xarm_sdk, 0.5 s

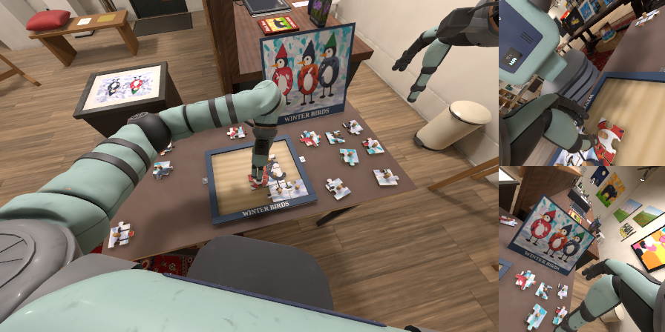R 503 -247 315, 0 0 -100, 100 0 0, 81, tips 13 -10 103, 18 89 104, 3 90 105. L 381 28 81, -3 1 -100, 100 8 -3, 27, tips 13 -20 105, 20 -59 106, 6 -59 105. Camera 145 -8 529, 48 13 -87, 18 -98 -4
right.set_servo_cartesian([502.6, -246.9, 315.3, 179.8, 0.0, 89.9])
right.set_gripper_position(850)
right.move_thumb(12.6, -10.3, 103.3)
right.move_index(17.8, 89.0, 104.3)
right.move_middle(3.4, 89.6, 105.3)
left.set_servo_cartesian([380.6, 28.0, 80.9, -178.2, -0.5, 94.5])
left.set_gripper_position(280)
left.move_thumb(13.0, -19.7, 104.8)
left.move_index(20.5, -59.1, 105.5)
left.move_middle(5.8, -58.8, 105.2)

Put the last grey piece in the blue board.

right.set_servo_cartesian([502.5, -246.8, 315.3, 179.8, 0.1, 90.0])
left.set_servo_cartesian([381.0, 27.7, 101.7, -178.0, -0.6, 94.5])
left.set_gripper_position(288)
left.move_thumb(13.2, -19.2, 104.9)
left.move_index(20.4, -59.7, 105.5)
left.move_middle(5.1, -58.8, 105.2)
